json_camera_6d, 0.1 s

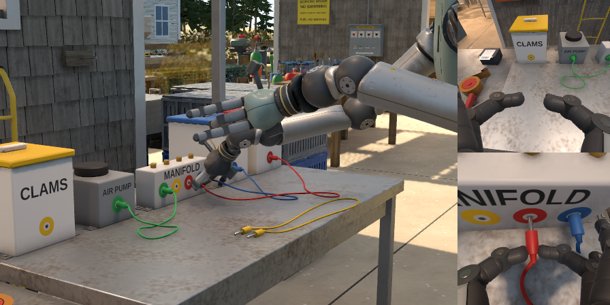R -83 98 1975, -51 63 59, 55 -28 78, 10, tips 0 -16 129, 23 82 143, 0 12 131, -23 81 143. L -23 -48 1335, -83 31 46, 48 -1 88, 22, tips 0 21 129, 23 -99 132, 0 -19 131, -23 -100 131. Base. Camera 1286, 0 -98 -17
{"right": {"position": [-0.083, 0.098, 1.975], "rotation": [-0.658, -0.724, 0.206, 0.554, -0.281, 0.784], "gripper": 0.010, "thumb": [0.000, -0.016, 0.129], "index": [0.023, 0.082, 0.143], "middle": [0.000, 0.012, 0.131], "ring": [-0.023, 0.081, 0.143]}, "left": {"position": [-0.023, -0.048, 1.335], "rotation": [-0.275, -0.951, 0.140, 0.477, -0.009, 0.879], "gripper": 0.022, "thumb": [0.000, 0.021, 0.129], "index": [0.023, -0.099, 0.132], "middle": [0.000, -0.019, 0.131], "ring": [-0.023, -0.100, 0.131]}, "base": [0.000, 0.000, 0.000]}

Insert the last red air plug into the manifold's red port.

{"right": {"position": [-0.076, 0.101, 1.971], "rotation": [-0.661, -0.722, 0.205, 0.552, -0.283, 0.784], "gripper": 0.000, "thumb": [0.000, -0.014, 0.128], "index": [0.023, 0.090, 0.139], "middle": [0.000, 0.008, 0.130], "ring": [-0.023, 0.089, 0.139]}, "left": {"position": [-0.023, -0.048, 1.335], "rotation": [-0.275, -0.951, 0.140, 0.477, -0.009, 0.879], "gripper": 0.022, "thumb": [0.000, 0.021, 0.129], "index": [0.023, -0.103, 0.128], "middle": [0.000, -0.019, 0.131], "ring": [-0.023, -0.103, 0.129]}, "base": [0.000, 0.000, 0.000]}
